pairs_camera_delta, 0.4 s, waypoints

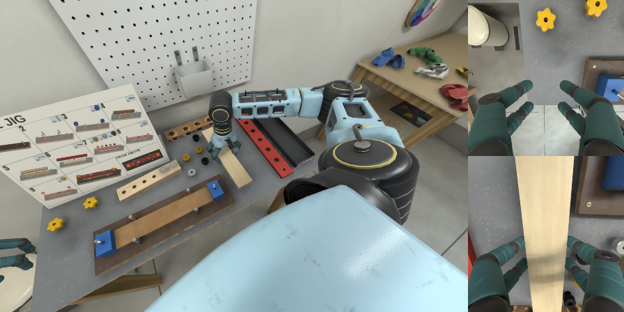R -36 -10 641, 0 56 83, -86 42 -29, 50, tips 19 -33 131, 19 33 131, -19 33 131, -19 -33 131. L -507 247 380, 0 56 83, 89 -38 26, 38, tips 19 27 131, 19 -27 131, -19 -27 131, -19 27 131. Base. Camera 576, 0 -57 -82

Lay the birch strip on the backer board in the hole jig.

R: position x=-51 y=+19 z=-88 rotation rx=+0.0 ry=-14.0 rz=-21.0 grip=-15 thumb thumb_x=+0 thumb_y=+17 thumb_z=-4 index index_x=+0 index_y=-27 index_z=-7 middle middle_x=+0 middle_y=-27 middle_z=-7 ring ring_x=+0 ring_y=+27 ring_z=-8 | L: position x=+0 y=+0 z=+0 rotation rx=+0.1 ry=+0.0 rz=+0.0 grip=-1 thumb thumb_x=+0 thumb_y=+0 thumb_z=+0 index index_x=+0 index_y=+0 index_z=+0 middle middle_x=+0 middle_y=+0 middle_z=+0 ring ring_x=+0 ring_y=+0 ring_z=+0 | base forward=+0 left=+0 turn_left=+0.0
